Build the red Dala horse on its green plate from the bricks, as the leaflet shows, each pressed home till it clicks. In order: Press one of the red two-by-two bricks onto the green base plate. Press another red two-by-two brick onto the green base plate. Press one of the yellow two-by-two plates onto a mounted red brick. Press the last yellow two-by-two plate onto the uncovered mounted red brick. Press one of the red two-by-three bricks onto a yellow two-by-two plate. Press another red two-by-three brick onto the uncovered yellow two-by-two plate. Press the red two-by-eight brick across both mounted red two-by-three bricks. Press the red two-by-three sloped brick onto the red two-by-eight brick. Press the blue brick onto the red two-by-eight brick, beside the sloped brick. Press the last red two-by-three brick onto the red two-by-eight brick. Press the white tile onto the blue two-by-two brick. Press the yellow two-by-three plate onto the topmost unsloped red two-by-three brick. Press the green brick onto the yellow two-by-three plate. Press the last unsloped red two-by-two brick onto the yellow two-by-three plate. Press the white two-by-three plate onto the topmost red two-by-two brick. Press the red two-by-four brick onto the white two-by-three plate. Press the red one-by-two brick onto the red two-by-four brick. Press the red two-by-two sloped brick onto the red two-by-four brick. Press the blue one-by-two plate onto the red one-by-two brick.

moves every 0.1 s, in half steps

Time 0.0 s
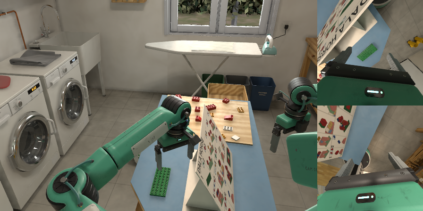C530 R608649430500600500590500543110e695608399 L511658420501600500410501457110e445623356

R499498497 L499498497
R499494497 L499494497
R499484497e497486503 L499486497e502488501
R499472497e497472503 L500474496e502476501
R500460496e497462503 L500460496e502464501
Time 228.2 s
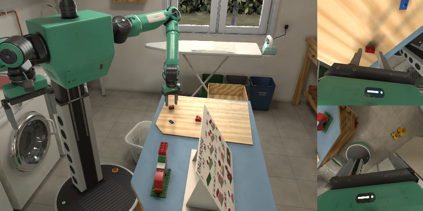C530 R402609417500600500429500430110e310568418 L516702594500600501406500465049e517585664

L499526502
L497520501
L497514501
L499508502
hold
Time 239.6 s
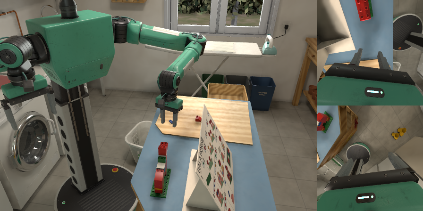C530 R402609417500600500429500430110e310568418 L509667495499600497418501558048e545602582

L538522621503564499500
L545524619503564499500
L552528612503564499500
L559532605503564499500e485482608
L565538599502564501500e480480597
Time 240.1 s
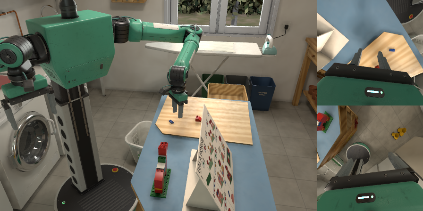C530 R402609418500600500429500430110e310568418 L522674525500600499465501594048e543598614

L572540593502560501500
L575542590502556501500
L578542589503552499500
L578544589503546499500
L573546585500538500500
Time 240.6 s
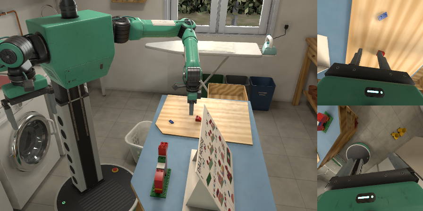C530 R402609417500600500429500430110e310568418 L542686549500600500514500599048e537595635

L561544570500522500500
L544542553
L525536529501502498500
L510528512
L502514505
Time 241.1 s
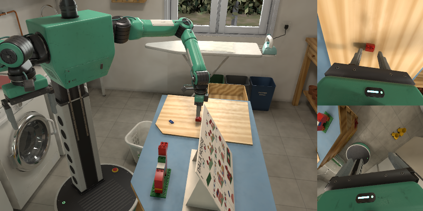C530 R402609418500600500429500430110e310568418 L553697561500600500524500597048e534596640

hold
hold
hold
hold
L498498499
L497498497
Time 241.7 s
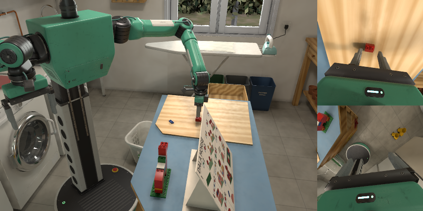C530 R402609418500600500429500430110e310568418 L553698561500600500524500597048e534596640

hold
hold
hold
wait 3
L500510500
L500522500
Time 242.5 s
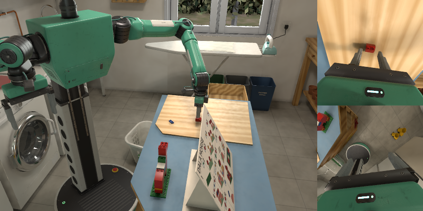C530 R402609418500600500429500430110e310568418 L553698561500600500524500597048e534597639

L500528500
L500528500e509504482
L500526500e509504482
L500518500
L497512503
